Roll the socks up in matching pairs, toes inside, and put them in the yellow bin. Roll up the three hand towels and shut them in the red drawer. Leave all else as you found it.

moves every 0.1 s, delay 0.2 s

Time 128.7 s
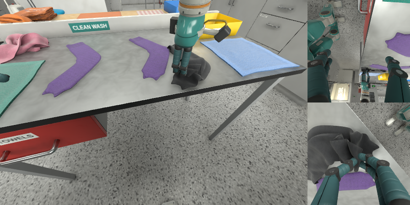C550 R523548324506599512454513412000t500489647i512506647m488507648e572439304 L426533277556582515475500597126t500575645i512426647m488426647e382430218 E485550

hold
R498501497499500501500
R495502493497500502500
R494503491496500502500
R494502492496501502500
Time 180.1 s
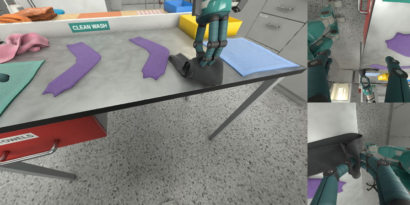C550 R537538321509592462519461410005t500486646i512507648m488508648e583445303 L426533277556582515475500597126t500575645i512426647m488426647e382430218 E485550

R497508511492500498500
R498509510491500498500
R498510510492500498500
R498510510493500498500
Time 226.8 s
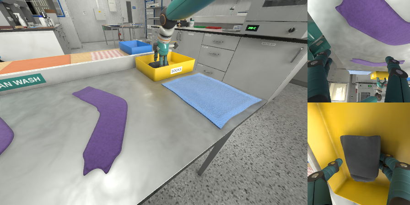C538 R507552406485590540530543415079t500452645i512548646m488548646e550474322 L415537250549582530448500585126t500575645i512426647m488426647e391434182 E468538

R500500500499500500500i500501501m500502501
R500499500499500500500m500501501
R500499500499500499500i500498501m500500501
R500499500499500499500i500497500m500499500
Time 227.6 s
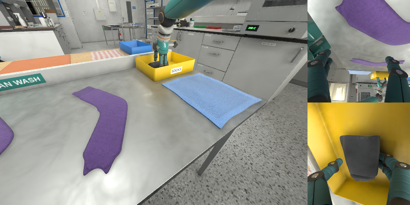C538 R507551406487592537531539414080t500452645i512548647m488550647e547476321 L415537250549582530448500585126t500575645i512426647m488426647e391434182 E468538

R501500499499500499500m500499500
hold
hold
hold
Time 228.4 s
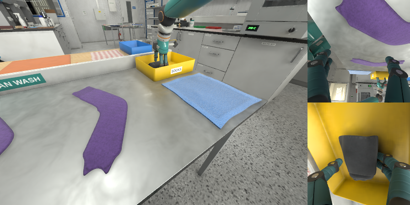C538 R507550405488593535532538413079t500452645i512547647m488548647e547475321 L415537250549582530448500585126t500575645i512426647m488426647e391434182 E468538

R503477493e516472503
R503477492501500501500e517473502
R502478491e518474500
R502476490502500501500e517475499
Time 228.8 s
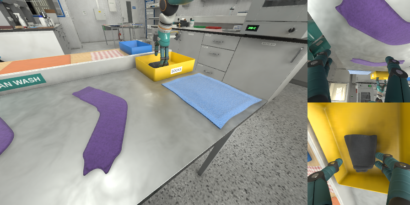C538 R508543403488593536532538413079t500452645i512547647m488547647e554464323 L415537250549582530448500585126t500575645i512426647m488426647e391434182 E468538

R502480488502500500500e517477498
R501476489502500501500e516476497
R501481486501500500500
R500479487502500501500
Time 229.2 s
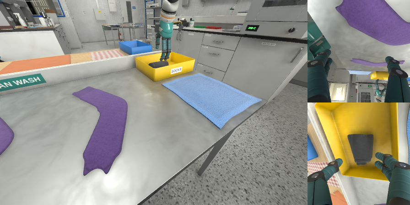C538 R509533399487592538531540414079t500452645i512547647m488547647e562453322 L415537250549582530448500585126t500575645i512426647m488426647e391434182 E468538

R500483488502500501500
R501490491
R500495495
hold
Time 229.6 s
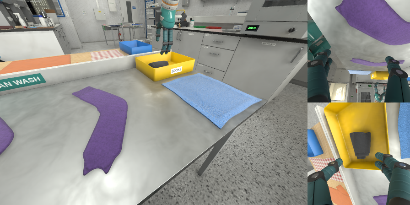C538 R509523393485590541530544415078t500452645i512547647m488547647e568444320 L415537250549582530448500585126t500575645i512426647m488426647e391434182 E468538

hold
R500499501
E502501
E518506
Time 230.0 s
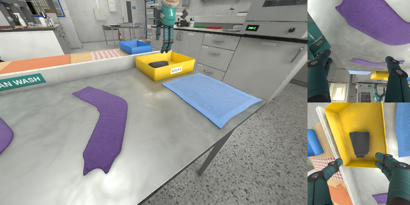C538 R509522391485590541530544415078t500452645i512547647m488547647e569443320 L415537250549582530448500585126t500575645i512426647m488426647e391434182 E468538

E547515
E581526
E608534
E622538
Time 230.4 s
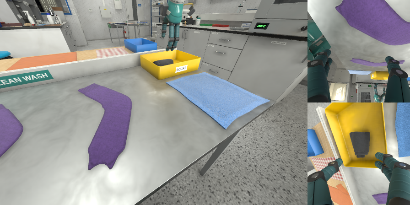C539 R521521391488590542524543413078t500452645i512547647m488547647e575442315 L417536256551582527454500589126t500575645i512426647m488426647e388434190 E472539

E617537
E595530
E560519
hold
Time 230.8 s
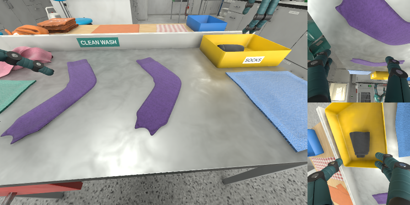C548 R595518364509590543481543412078t500452645i512547647m488547647e607439272 L440533294558582500500500600126t500575645i512426647m488426647e383431249 E500548

hold
hold
hold
hold
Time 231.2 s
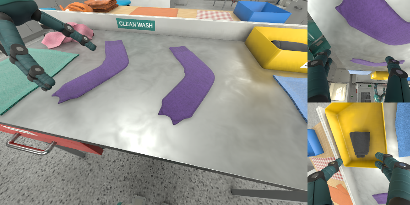C552 R620517343518590540463543418078t500452645i512547647m488547647e614438250 L454532306556582488521500598126t500575645i512426647m488426647e390429273 E512552

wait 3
L498499501501500500500
L496497503502499500500
L495496505502498500500e498496496
L493495506503498499500e498494495
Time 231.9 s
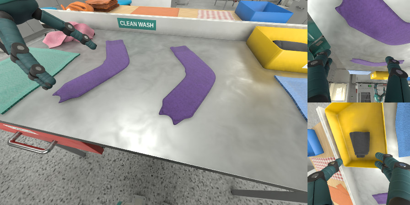C552 R620517343518590540463543418078t500452645i512547647m488547647e614438250 L454531306556582489521499598126t500575645i512426647m488426647e390429273 E512552

L492494508504498499500e496495494
L489493509504497499500e494495492
L487491511506497499500e492495490
L486490511507496499500e492492488
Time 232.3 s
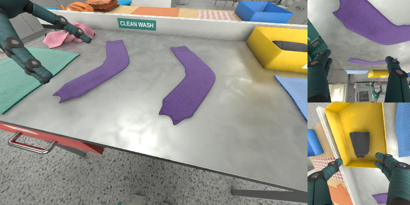C552 R620517342518590540463543418078t500452645i512547647m488547647e614438250 L451529309557582495518494598126t500575645i512426647m488426647e388427271 E512552

L485490511507496499500e492495489
L484488513507495498500e491494487
L482489513508494498500e490495486
L481488512509494498500e488496484
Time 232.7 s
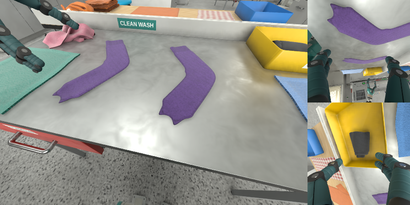C552 R620517343518590540463543418078t500452645i512547647m488547647e614438250 L445525315559580506512484598126t500575645i512426647m488426647e384425266 E512552

L480488512509494498500e487498484
L480489512509494497500e486500484
L480490511509493497500e485502484
Re499500500 L480490510509493497500e486503482
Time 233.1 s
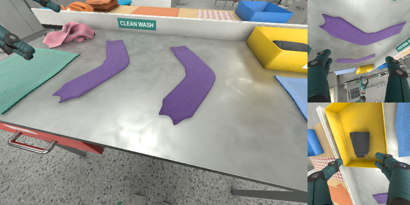C552 R620517342518590540463543418078t500452645i512547647m488547647e614438250 L436519321561576522502471596126t500575645i512426647m488426647e379423259 E512552

L481493509508493497500e487506482
L483496508508493496500e486511485
L486497509508492496500e486512485
L488498507507493496500e487513486
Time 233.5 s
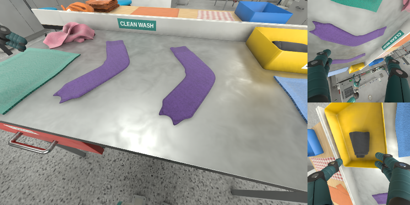C552 R620518342518590539463543418078t500452645i512547647m488547647e613438250 L428516325561570538490459591126t500575645i512426647m488426647e373424252 E512552

L490504504506494496500
L494507504506494496500
L500509503504495496500
L504511503503496497500
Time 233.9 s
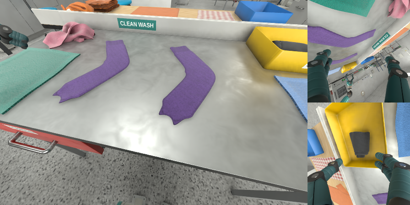C552 R620517342518590540463543418078t500452645i512547647m488547647e614438250 L423516328561561551479451584126t500575645i512426647m488426647e367431246 E512552

L506513504503496498500
L509513505502496500500e493521505
L511513506501497502500e497517509
L514513507501498504500e499516512
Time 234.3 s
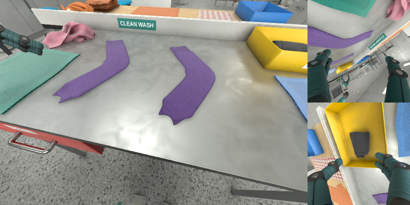C552 R620517343518590540463543418078t500452645i512547647m488547647e614438250 L425521330560556558471448580126t500575645i512426647m488426647e363440244 E512552

L513513507500499507500
L512514505499500509500
L511513504498500511500
L511512502496502513500
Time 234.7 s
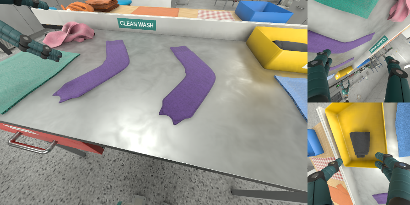C552 R620517342518590540463543418078t500452645i512547647m488547647e614438250 L430527333554560559474445579126t500575645i512426647m488426647e362447249 E512552

L511510498495504513500
L512510495494505513500
L512510491493507514500e508503517
L511508489493509514500e509498517
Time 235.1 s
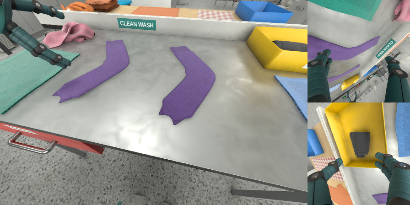C552 R620517343518590540463543418078t500452645i512547647m488547647e614438250 L435532332544572553487446583126t500575645i512426647m488426647e364451255 E512552

L511506487492510514500e509496517
L509506484491511513500e509497516
L508503483492512513500e509496515
L506500483492512512500e510494514
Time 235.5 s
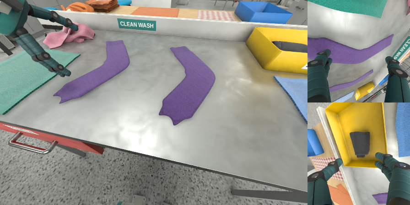C552 R621517343518590540463544418078t500452645i512547647m488547647e613438250 L439536328535584541506454589126t500575645i512426647m488426647e368451262 E512552

L505499482492512512500e509493513
L503498482493512511500e510493512
L501499482492512510500e509493511
L500495485493511510500e508492509
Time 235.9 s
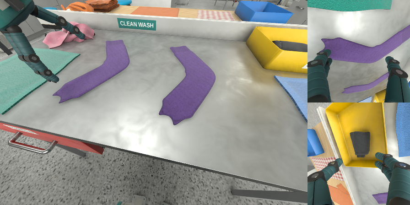C552 R620517343518590540463544418078t500452645i512547647m488547647e614438250 L442536319522595524533470590126t500575645i512426647m488426647e372448268 E512552

L499495485493510509500e508493509
L499495486493509508500e509493509
L498496487494508507500e507494507
L497494490495508506500e506493505
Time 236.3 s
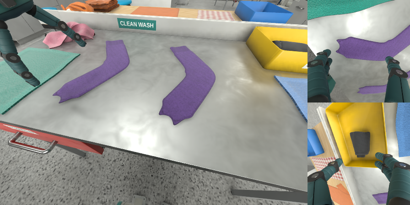C552 R620517343518590540463543418078t500452645i512547647m488547647e614438250 L441535312511599510550485585126t500575645i512426647m488426647e375445272 E512552

L497497490495507506500e505495505
L498496493497505505500e504496504
L499496495498504503500e503495502
L499499495497503502500
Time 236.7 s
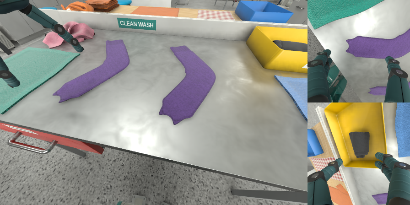C552 R620517342518590540463544418078t500452645i512547647m488547647e614438250 L440533307503600503560496580126t500575645i512426647m488426647e378443274 E512552

L499497499
hold
hold
hold
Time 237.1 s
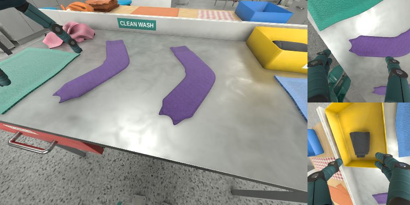C552 R620517343518590540463544418078t500452645i512547647m488547647e614438250 L439532305500600500563500577126t500575645i512426647m488426647e379441275 E512552

R497500495 L500501500t500496500i500504500m500504500
R494500489499500501500 L500502499t500488500i500512500m500512500
R492499482499499503500 L500504499t500488500i500512500m500512500
R489499477498499504500 L500505500t500490500i500511500m500511500
R487500475498499504500e509490483 L500505500t500493500i500511500m500511500
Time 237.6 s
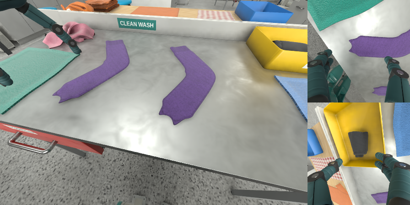C552 R619517340517590539463543418078t500452645i512547647m488547647e615437248 L439532305500600500563500578123t500571646i512431647m488431647e379441275 E512552

R486500476498499504500e507490484 L500505500t500494500i500511500m500511500
R487500476498499504500 L500506500t500494500i500511500m500511500
R487499477498499504500 L500505500t500494500i500511500m500511500
R486501477497499504500 L500506499t500493500i500511500m500511500
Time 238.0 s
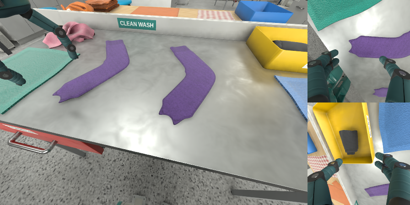C552 R613517330511592537462539416078t500452645i512547647m488547647e619433241 L439534305500600500563500578096t500559646i512445647m488445647e379442276 E512552

R486500477498498504500 L500505500t500492500i500511500m500511500
R486499477498499505500 L500505501t500491500i500512500m500512500
R485499477498499505500 L500505500t500491500i500512500m500512500
R485500478498499504500e505496486 L500505500t500491500i500511500m500511500
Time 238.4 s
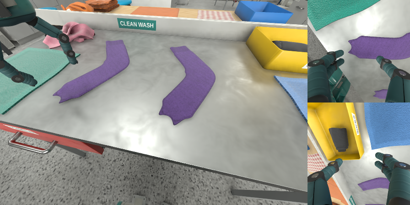C552 R607517319505594535461534414078t500452645i512547647m488547647e622432234 L439537305500600500563500578076t500551646i512458647m488458647e379444277 E512552

R485500478498499504500e504495487 L500505500t500492500i500505500m500505500
R485500477498499504500e505497485 L500505500t500489500i500504500m500504500
R485500478498499505500e505500486 L501505500t500488500
R485501479498498505500e505500486 L501505500t500493498i500508498m500508498
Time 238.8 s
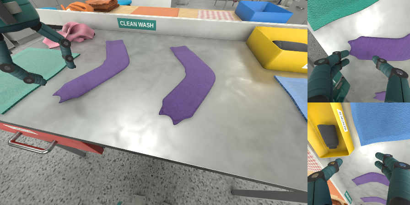C552 R600517309499595532460529413078t500452645i512547647m488547647e625430227 L439539305500600500563500578054t500541646i512470647m488470647e380444277 E512552

R485503479497498506500e505501487 L500506500t500497500i500501500m500501500
R485502479497499506500e505502487 L499505500t500498500
R485502479498499506500e504501487 L500505500
R484504479498499506500 L500505500
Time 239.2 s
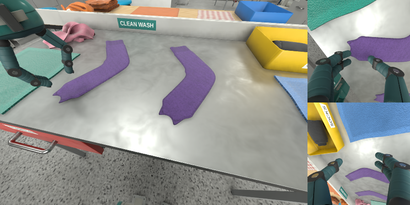C552 R593517299491595529460523411078t500452645i512547647m488547647e627430221 L439542305500600500563500578039t500531645i512475646m488475646e380446278 E512552

R484505479498499506500 L500505500
R484507479498499506500 L500506499
R483507480498498506500 L500505500
R483507480498498506500 L500505500
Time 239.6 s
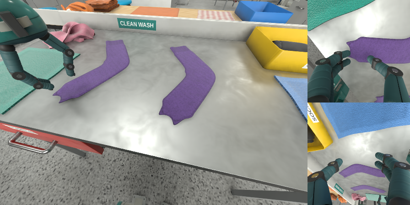C552 R586519290482595526459517410078t500452645i512547647m488547647e629431215 L439544305500600500563500578040t500529646i512472647m488472647e381447279 E512552

R483508480498499506500 L500505500
R482509480498499506500 L500505500
R482509480498499506500 L500505500
R483509481498499506500 L500506500
